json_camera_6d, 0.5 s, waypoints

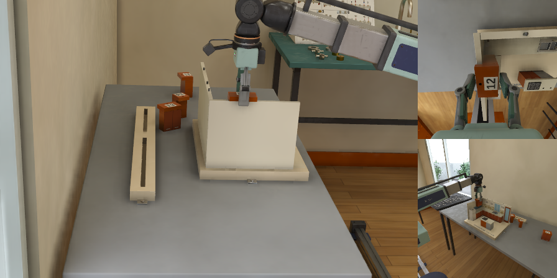R 84 -106 1714, -6 93 37, -7 -38 92, 50. Camera 717, 5 -93 -37
{"arm": {"position": [0.084, -0.106, 1.714], "rotation": [-0.996, -0.026, -0.088, -0.072, -0.376, 0.924], "gripper": 0.050}}

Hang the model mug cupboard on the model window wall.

{"arm": {"position": [0.079, -0.154, 1.717], "rotation": [-0.993, -0.018, -0.113, -0.098, -0.377, 0.921], "gripper": 0.050}}
